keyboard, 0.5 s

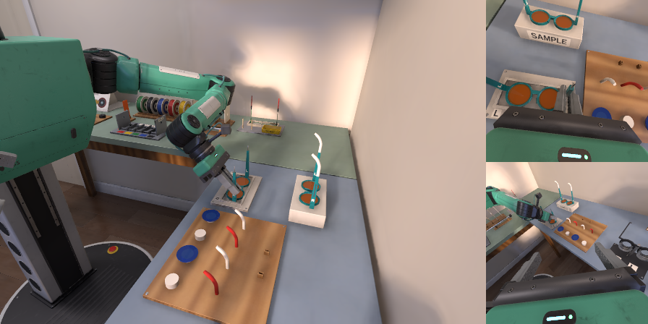R -317 189 280, 71 53 46, 52 5 -85, 110. L -11 402 576, 65 73 -19, -28 0 -96, 5. Base. Camera 456, 1 48 88, 100 -2 0

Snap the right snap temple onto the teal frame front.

L> f8 x5
